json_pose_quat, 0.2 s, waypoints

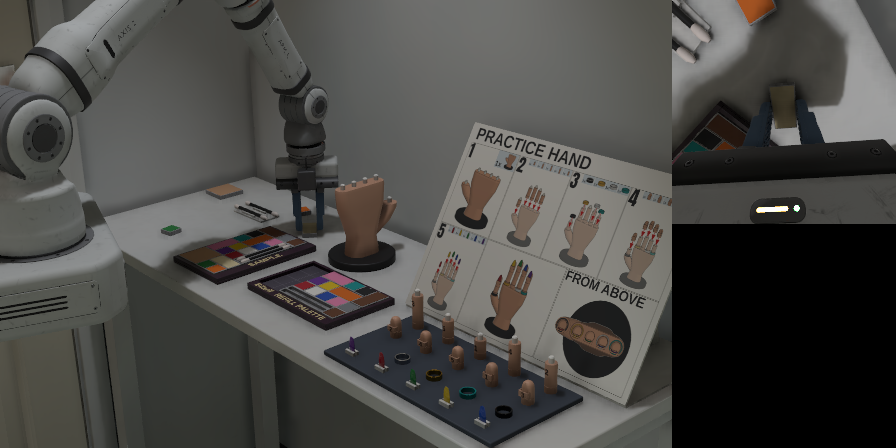R 562 277 19, 0 0 -100, 94 -34 0, 27. Base. Camera -34 -1532 737, 31 88 -35, 94 -35 -4
{"arm": {"position": [0.562, 0.277, 0.019], "rotation": [0.002, -0.818, -0.576, -0.001], "gripper": 0.027}, "base": [0.000, 0.000, 0.000]}

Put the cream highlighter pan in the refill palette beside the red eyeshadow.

{"arm": {"position": [0.561, 0.276, 0.029], "rotation": [0.002, -0.818, -0.576, -0.002], "gripper": 0.025}}
